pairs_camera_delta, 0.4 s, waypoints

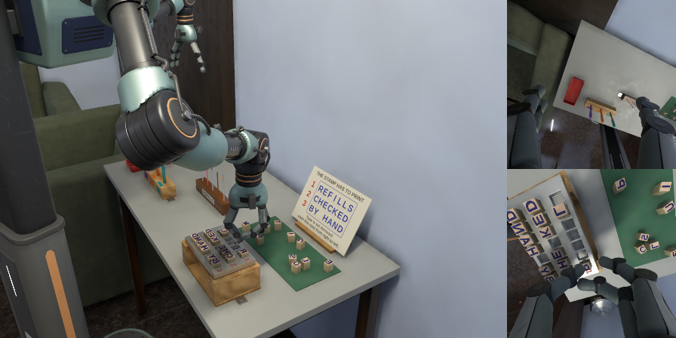R -14 160 1033, -2 90 44, 97 -8 21, 5, tips 0 -18 146, 12 18 146, -12 -12 128. L -240 -378 1576, 0 90 44, 78 27 -56, 126, tips 0 75 145, 12 -74 147, -12 -74 147. Base. Camera 733, -1 -90 -44

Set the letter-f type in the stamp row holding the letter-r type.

R: position x=+25 y=-26 z=+88 rotation rx=+0.0 ry=-29.2 rz=-15.3 grip=-1 thumb thumb_x=+0 thumb_y=+0 thumb_z=+0 index index_x=+0 index_y=+0 index_z=+0 middle middle_x=+0 middle_y=+0 middle_z=+0 | L: position x=+0 y=+0 z=+1 rotation rx=+0.0 ry=+0.0 rz=-0.1 | base forward=+0 left=+0 turn_left=+0.0
